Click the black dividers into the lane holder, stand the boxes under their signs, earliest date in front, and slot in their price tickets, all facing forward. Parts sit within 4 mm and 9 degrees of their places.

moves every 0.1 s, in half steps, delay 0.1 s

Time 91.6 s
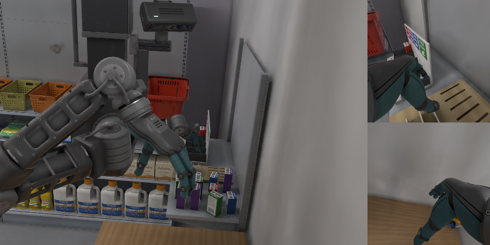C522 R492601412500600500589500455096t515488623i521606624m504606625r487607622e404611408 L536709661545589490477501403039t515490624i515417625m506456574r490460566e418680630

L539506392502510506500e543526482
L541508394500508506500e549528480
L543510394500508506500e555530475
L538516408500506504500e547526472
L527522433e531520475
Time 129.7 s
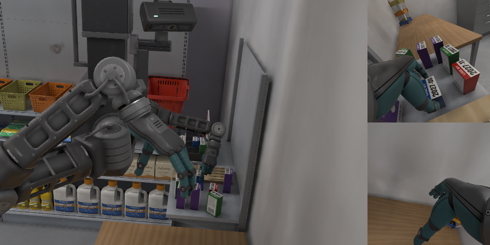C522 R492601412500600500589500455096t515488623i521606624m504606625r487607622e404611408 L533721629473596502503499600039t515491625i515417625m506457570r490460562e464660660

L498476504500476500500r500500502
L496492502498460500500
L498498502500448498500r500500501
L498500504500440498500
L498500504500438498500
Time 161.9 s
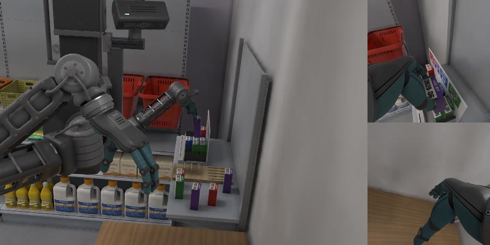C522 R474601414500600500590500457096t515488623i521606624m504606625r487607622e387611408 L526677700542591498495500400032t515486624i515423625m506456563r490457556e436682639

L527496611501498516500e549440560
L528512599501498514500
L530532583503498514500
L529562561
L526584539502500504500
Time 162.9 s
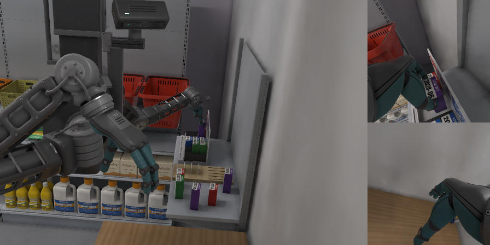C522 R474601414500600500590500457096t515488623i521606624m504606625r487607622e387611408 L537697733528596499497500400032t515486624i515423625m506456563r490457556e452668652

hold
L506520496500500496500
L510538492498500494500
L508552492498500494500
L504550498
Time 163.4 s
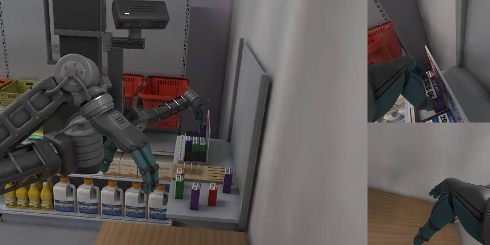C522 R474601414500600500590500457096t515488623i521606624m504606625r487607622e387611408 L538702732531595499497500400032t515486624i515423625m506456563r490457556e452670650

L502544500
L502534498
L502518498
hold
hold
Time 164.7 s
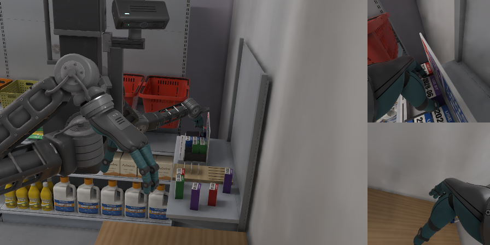C522 R474601414500600500590500457096t515488623i521606624m504606625r487607622e387611408 L539711731532595499496500400039t515490625i514417625m506456564r490457557e452671648

L500496502m500500506r500501505
L500476502m500500505r500501505
L500458496
L495456476m500500502
L486468453
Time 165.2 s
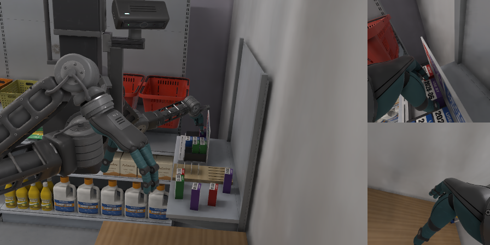C522 R474601414500600500590500457096t515488623i521606624m504606625r487607622e387611408 L539706731532595499497500400039t515491625i514416625m506457573r490459565e452671649

L478482423e455534478
L474490403498498502500e449540468
L471496391500498504500
L471498389500498504500
L473502389498498506500
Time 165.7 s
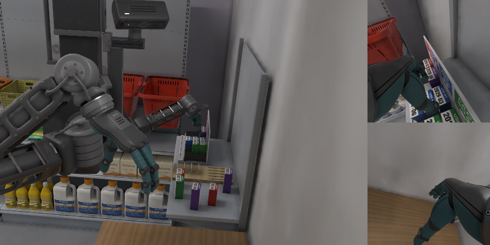C522 R474601414500600500590500457096t515488623i521606624m504606625r487607622e387611408 L533701709530595500498500400039t515491625i514416625m506457574r490459565e439682640

L473504391498498506500
L473506389500498506500e464526460
L471508387500498506500
L471508389498498506500
L473506391498498506500
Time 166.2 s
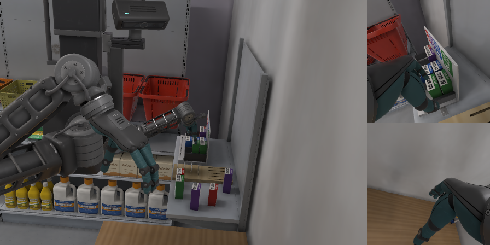C522 R474601414500600500590500457096t515488623i521606624m504606625r487607622e387611408 L526702683526596500499501400039t515491625i514416625m506457574r490459565e431687630

L475506391500498508500e476516461
L473508389500498508500e476512463
L473508391498498506500e478512461
L473508391498496506500e482512459
L473508391500496506500e484510459
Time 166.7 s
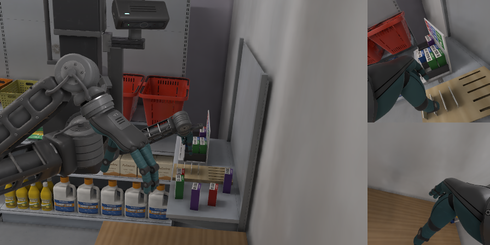C522 R474601414500600500590500457096t515488623i521606624m504606625r487607622e387611408 L519704655521598501502500400039t515491625i514416625m506457574r490459565e424692619

L473508391500498506500e486508459
L471510391498498506500e486508459
L473510391498498506500e490508458
L473510391500498506500e490506458
L473514397e490504458
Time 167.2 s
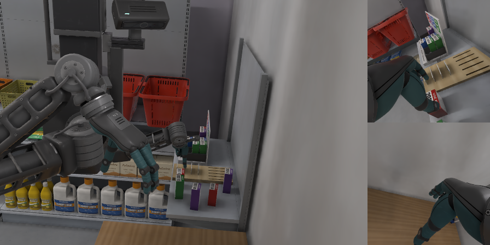C522 R474601414500600500590500457096t515488623i521606624m504606625r487607622e387611408 L512707624516599501504501400039t515491625i514416625m506457574r490459565e420694607

L478520419498500504500e486502467
L486522447498500502500
L495516474
hold
hold
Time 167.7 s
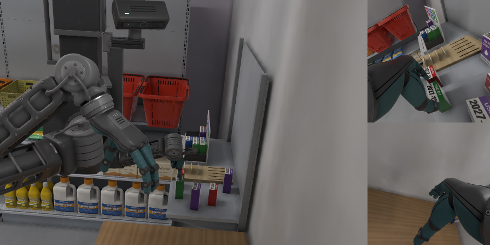C522 R474601414500600500590500457096t515488623i521606624m504606625r487607622e387611408 L508711609514599501505501400039t515491625i514416625m506457574r490459565e418694601

hold
hold
L505488518
L510478542
L519476573
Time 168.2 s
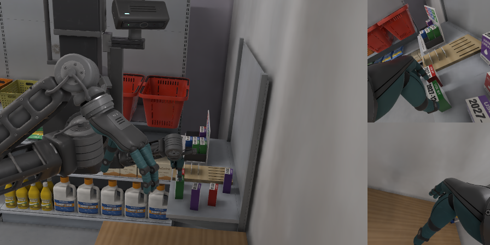C522 R474601414500600500590500457096t515488623i521606624m504606625r487607622e387611408 L508710611514599501505500400039t515491625i514416625m506457574r490459565e419694603

L524482593500500498500
L529486607500502496500e514496545
L529488609502502494500e510492550
L527490611502502492500e510492548
L527490609500502492500e510492542
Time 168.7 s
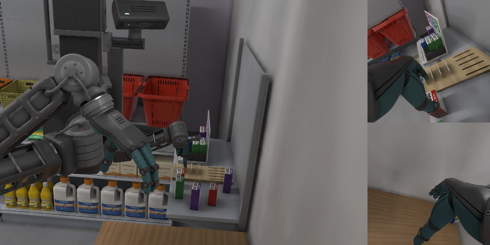C522 R474601414500600500590500457096t515488623i521606624m504606625r487607622e387611408 L514706633517599501504500400039t515491625i514416625m506457574r490459565e422693611

L527492609500504492500e510492540
L529490609502504490500e512488540
L527492609502504490500e512488540
L527492611502502490500e516486541
L527494611502502490500
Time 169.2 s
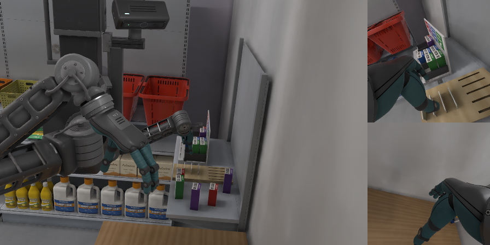C522 R474601414500600500590500457096t515488623i521606624m504606625r487607622e387611408 L521703661524597500501500400039t515491625i514416625m506457574r490459565e425691621

L529492609500504490500
L527492607500504490500
L529492609502504490500e524480543
L527496609502504490500e526476545
L527496611502502490500e530474545
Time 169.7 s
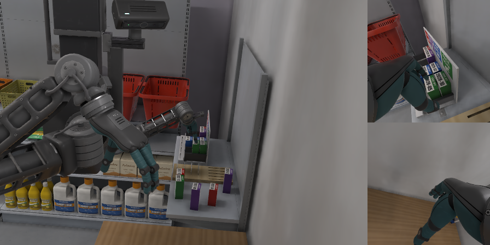C522 R474601414500600500590500457096t515488623i521606624m504606625r487607622e387611408 L528701689532595499498500400039t515491625i514416625m506457574r490459565e432686632

L529498609500502490500e534470545
L529500607500502490500
L527504607500502492500
L527510603502502494500
L522518581502502496500
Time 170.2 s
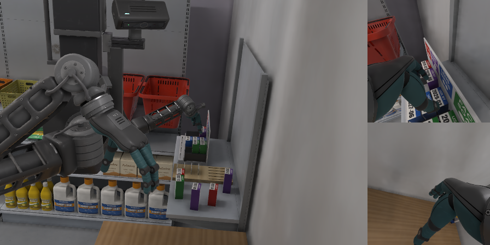C522 R474601414500600500590500457096t515488623i521606624m504606625r487607622e387611408 L536701720540592498495499400039t515491625i514416625m506457574r490459565e443676646

L514522553
L507518524
hold
hold
hold
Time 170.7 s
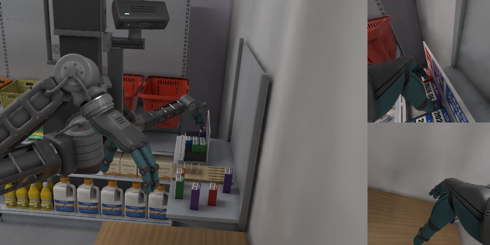C522 R474601414500600500590500457096t515488623i521606624m504606625r487607622e387611408 L539704730541591498494500400039t515491625i514416625m506457574r490459565e447673648

hold
hold
L502516506500498500500
L505530512
L504538510500498500500
L502532506
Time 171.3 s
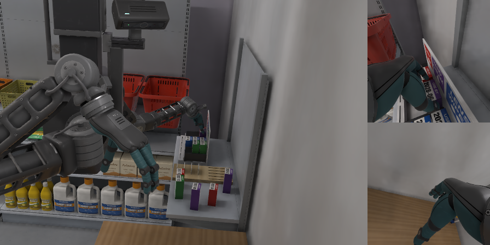C522 R474601414500600500590500457096t515488623i521606624m504606625r487607622e387611408 L539708732541591498495500400039t515491625i514416625m506457574r490459565e448673648

L500520502
L500508500
hold
hold
Lt500496500i500505500
hold
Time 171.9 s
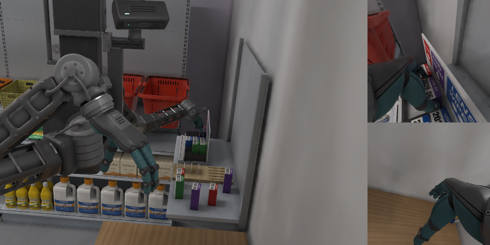C522 R474601414500600500590500457096t515488623i521606624m504606625r487607622e387611408 L539711732541591499496500400039t515491625i514416625m506457574r490459565e449673648

Lt500496500i500505500
Lt500496500i500505500
Lt500502500i500505500
Lt501497500i501503500
Lt501492499i501507499m500500497r500500498
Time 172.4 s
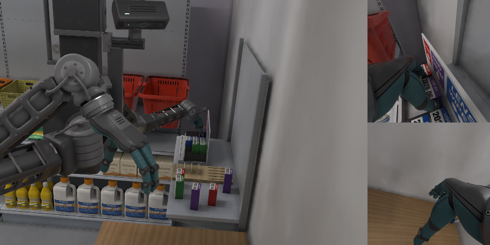C522 R474601414500600500590500457096t515488623i521606624m504606625r487607622e387611408 L539711732541591499496500400034t515489625i515422625m506457574r490459565e449673648

Lt501487499i502510499r500500497
L500498500i501510499m500500497
L500490500t500487498i501512498m500500497r500500497
L500484500m500500497r500500497
L500486500m500500497
Lt501488499m500500497r500499497
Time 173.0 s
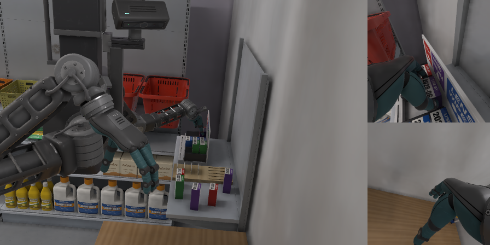C522 R474601414500600500590500457096t515488623i521606624m504606625r487607622e387611408 L539709732541591499496500400031t515486624i515423625m506457569r490459560e449673648

L500498500
L500498500m500500497r500499497
L500500502
L502508506500498500500
L504514510m500499498r500499499
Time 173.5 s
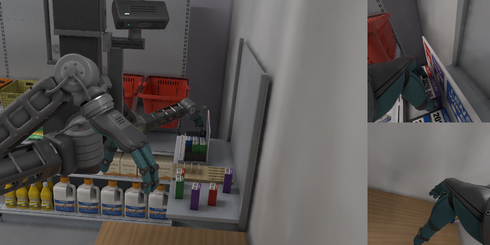C522 R474601414500600500590500457096t515488623i521606624m504606625r487607622e387611408 L539709732541591499496500400032t515486624i515423625m506456565r490458557e449673648

L504512508
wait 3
Lt501490499i501509499
Lt500497500i500503500
Lt500501500i500499500
Lt500503500i500497500
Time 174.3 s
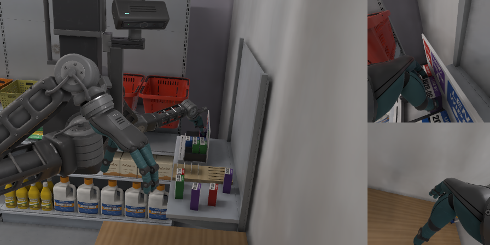C522 R474601414500600500590500457096t515488623i521606624m504606625r487607622e387611408 L540711734541591499497500400033t515487624i515422625m506455563r490457556e451672648

Lt500505500i500495500
hold
Lt500501500i500497500m500501503r500501502
Lm500500506r500502506
L500496500m500501507r500503507
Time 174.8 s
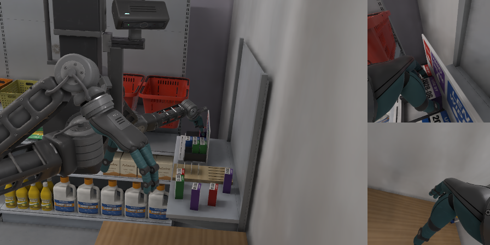C522 R474601414500600500590500457096t515488623i521606624m504606625r487607622e387611408 L540711734541591499497500400040t515492624i515417625m506456565r490458557e450672648

L500476500m500500506r500501506
L500456498m500500505r500500504
L495454482t500499500
L488468458m500500502
L479482425r500500501e453536474
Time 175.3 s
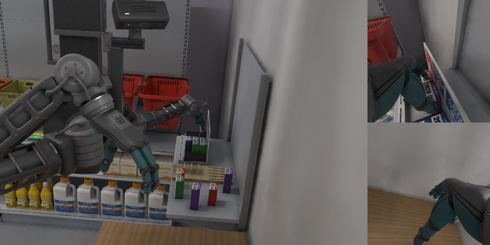C522 R475601414500600500590500457096t515488623i521606624m504606625r487607622e387611408 L539703731541591499497501400039t515491624i515417625m506456573r490459565e449672648

L474490401500500502500e444542464
L471496389500498504500
L471498387498498506500
L471500387498498508500
L471502387500498510500
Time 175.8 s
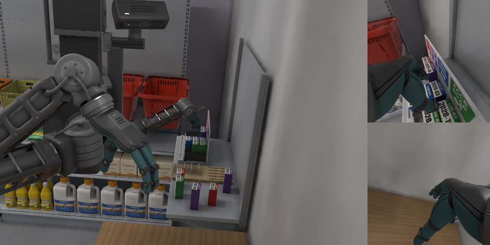C522 R474601414500600500590500457096t515488623i521606624m504606625r487607622e387611408 L532701703538593500498501400039t515490624i515417625m506456574r490459566e435684636

L471506387500498510500e462526458
L473506385498498510500e464522460
L473506387498498510500e470518459
L473506387498498510500e474518455
L473508387498498510500e476516457
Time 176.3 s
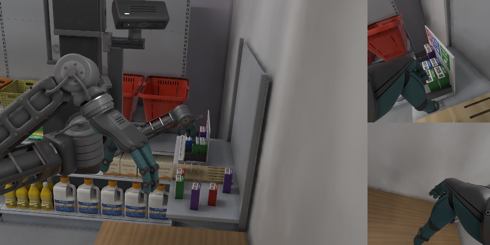C522 R474601414500600500590500457096t515488623i521606624m504606625r487607622e387611408 L524703674530595501500501400039t515490624i515417625m506456574r490459566e427690625

L471508387498498510500e478514457
L473508387498498510500e480512459
L473508387498498510500
L473508387500498510500
L471508387500498510500
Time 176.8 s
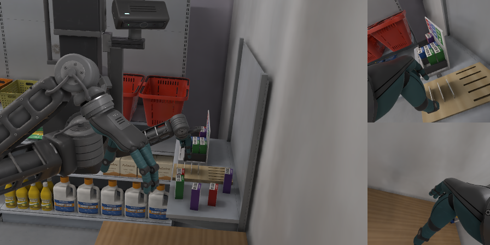C522 R474601414500600500590500457096t515488623i521606624m504606625r487607622e387611408 L518705648523597501502501400039t515490624i515417625m506456574r490459566e422692616

L471508387498498510500e490508462
L471510389498498510500e492506464
L473512391498498508500e492504460
L475514395498498506500e490504458
L478520417498500504500
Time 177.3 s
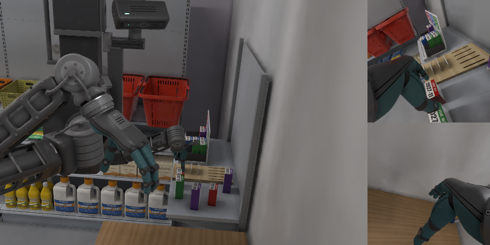C522 R474601414500600500590500457096t515488623i521606624m504606625r487607622e387611408 L510708616515599501504501400039t515490624i515417625m506456574r490459566e419694603

L485522445
L493516472
hold
L500502500
hold
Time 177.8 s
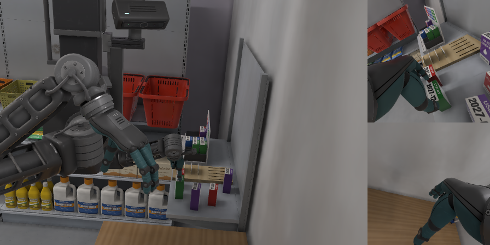C522 R474601414500600500590500457096t515488623i521606624m504606625r487607622e387611408 L508711609515599501504500400039t515490624i515417625m506456574r490459566e417694600

L500502502
L500516504
L500530506
L500536504
L500532502500498500500
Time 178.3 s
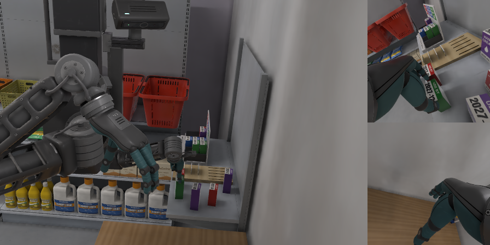C522 R474601414500600500590500457096t515488623i521606624m504606625r487607622e387611408 L508715610514599501504500400039t515490624i515417625m506456574r490459566e416694600

L500520500
hold
hold
hold
Lt500495500i500505500
hold
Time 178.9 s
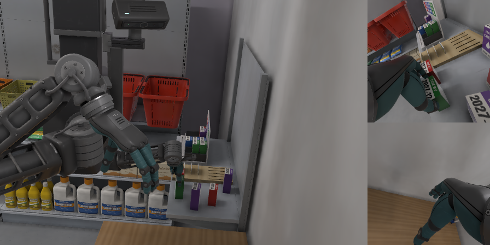C522 R474601414500600500590500457096t515488623i521606624m504606625r487607622e387611408 L508718610514599501505500400038t515490624i515417625m506456574r490459566e415694599

Lt500501500i500505500
Lt500501500i500501500
Lt501495500i501505500r500500499
Lt501490499i501509499m500500497r500500497
Lt501488499i501511499
Lm500500497r500500497
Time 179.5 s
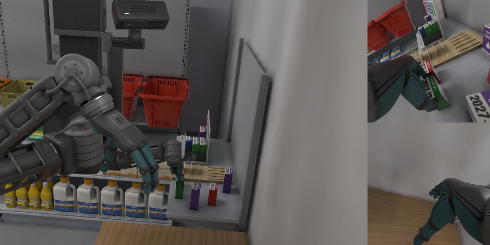C522 R474601414500600500590500457096t515488623i521606624m504606625r487607622e387611408 L508718610514599501505500400033t515487624i515422625m506456572r490459564e415694599

L502486500t500488499i501513498m500500497r500500497
L502462498m500500497
L508430498m500500497r500499497
L514404495m500500497e546506464
L518396505500502500500m500500497r500499497e555504429
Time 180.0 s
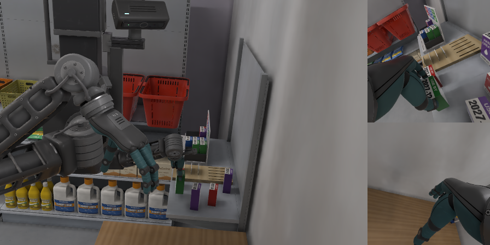C522 R474601414500600500590500457096t515488623i521606624m504606625r487607622e387611408 L509706609515599501505500400032t515487624i515423625m507456567r490458559e420695597

L519406519e557500423
L518430545m500500497r500499498e552500460
L515454571502502500500e542502508
L512478592502504500500e526504549
L507496606500504500500t501487498m500499499r500499499e511502576
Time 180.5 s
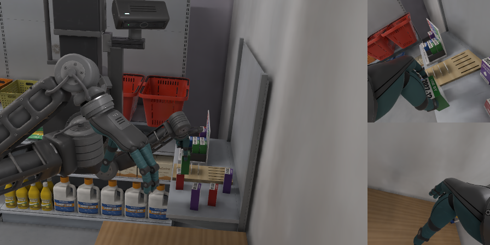C522 R474601414500600500590500457096t515488623i521606624m504606625r487607622e387611408 L513690622514599501503500400032t515487624i515423625m507456563r490457557e432695591

L505506614500504500500e501500572
L501508616e497498558
L499510614500504500500e496496546
L499510614e498494544
L499512614502504498500e498492548
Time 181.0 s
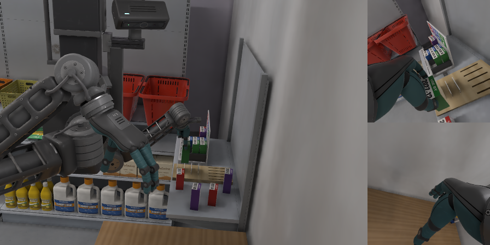C522 R474601414500600500590500457096t515488623i521606624m504606625r487607622e387611408 L513692652514599499499499400033t515487624i515423625m507455562r490456556e432694606

L501512614e495490558
L501514614502502500500e499488560
L503514616500502500500e506486554
L507516612500504500500e514486547
L513518610e518484547
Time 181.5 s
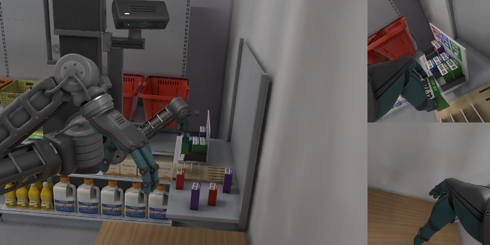C522 R474601414500600500590500457096t515488623i521606624m504606625r487607622e387611408 L513695678514599499497499400033t515487624i515423625m507455562r490456556e433692618

L516520593
L515524569
L510524540
hold
L502502502
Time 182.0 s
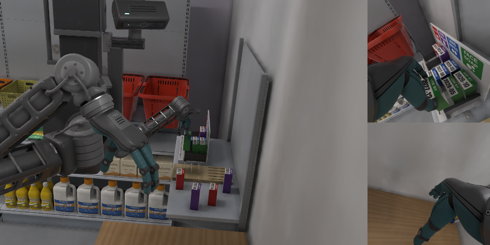C522 R474601414500600500590500457096t515488623i521606624m504606625r487607622e387611408 L516701697514599499496500400033t515487624i515423625m507455562r490456556e437689627

hold
hold
L500500500
L500502502
L508518506502500498500
L516536507
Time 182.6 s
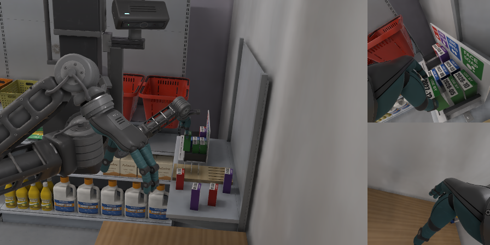C522 R474601414500600500590500457096t515488623i521606624m504606625r487607622e387611408 L517701697514599500496500400033t515487624i515423625m507455562r490456556e437689626

L514548505
L506550504
L500544502
L498534500
L500518500502502498500
